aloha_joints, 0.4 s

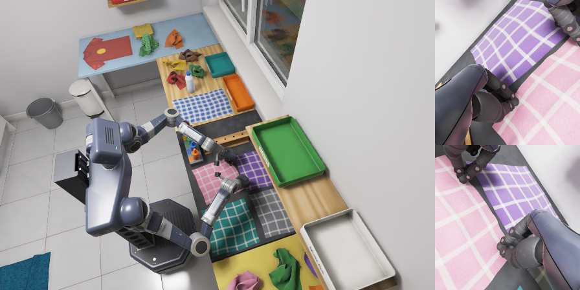R joints 30 58 -70 80 50 -64 8, 592 -80 17, 0 0 -100, 85 53 0, 0, tips 15 43 123, 24 48 125, 5 46 123, -10 43 57, -22 41 52. L joints 30 74 -92 84 45 -62 53, 590 83 17, 0 0 -100, -99 17 0, 0, tips 15 -46 123, 25 -46 124, 6 -47 124, -10 -43 57, -22 -42 52. Torso joints 480. Base. Camera 361 -652 1338, 12 56 -82, 95 -29 -6
[0.526, 1.286, -1.602, 1.469, 0.780, -1.079, 0.929, 0.00, 0.015, -0.046, 0.123, 0.025, -0.046, 0.124, 0.006, -0.047, 0.124, -0.010, -0.043, 0.057, -0.022, -0.042, 0.052, 0.532, 1.016, -1.218, 1.389, 0.864, -1.123, 0.145, 0.00, 0.015, 0.043, 0.123, 0.024, 0.048, 0.125, 0.005, 0.046, 0.123, -0.010, 0.043, 0.057, -0.022, 0.041, 0.052, 0.480, 0.000, 0.000, 0.000]

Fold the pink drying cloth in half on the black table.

[0.542, 1.326, -1.564, 1.529, 0.815, -1.141, 0.930, 0.13, 0.015, -0.034, 0.124, 0.023, -0.060, 0.125, 0.007, -0.059, 0.125, -0.010, -0.041, 0.065, -0.021, -0.040, 0.059, 0.544, 1.064, -1.210, 1.445, 0.896, -1.178, 0.182, 0.14, 0.015, 0.034, 0.124, 0.024, 0.060, 0.125, 0.007, 0.060, 0.125, -0.010, 0.041, 0.064, -0.021, 0.040, 0.059, 0.479, 0.000, 0.000, 0.000]
